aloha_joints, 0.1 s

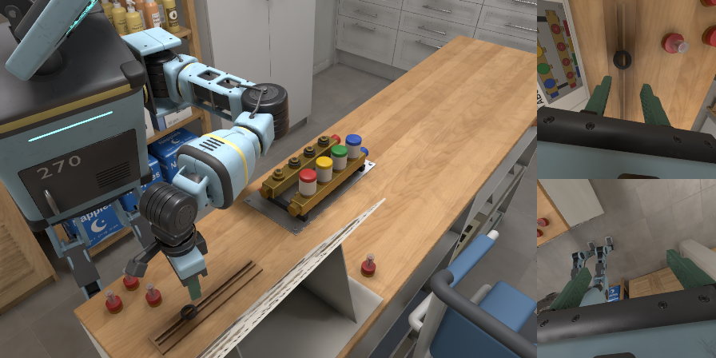R joints 39 132 6 117 -42 92 -157, 307 -394 345, 0 0 -100, 0 -100 0, 110. L joints 115 19 -93 92 -88 89 -21, 498 52 87, -1 1 -100, -100 6 1, 43. Torso joints 440. Base. Camera 989 -93 763, -62 43 -65, 59 80 -3
[2.001, 0.337, -1.615, 1.598, -1.533, 1.547, -0.367, 0.39, 0.687, 2.312, 0.102, 2.034, -0.740, 1.601, -2.739, 1.00, 0.440, 0.000, 0.000, 0.000]

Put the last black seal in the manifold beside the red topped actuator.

[1.978, 0.281, -1.625, 1.528, -1.557, 1.525, -0.382, 0.39, 0.687, 2.312, 0.103, 2.035, -0.739, 1.600, -2.738, 1.00, 0.440, 0.000, 0.000, 0.000]
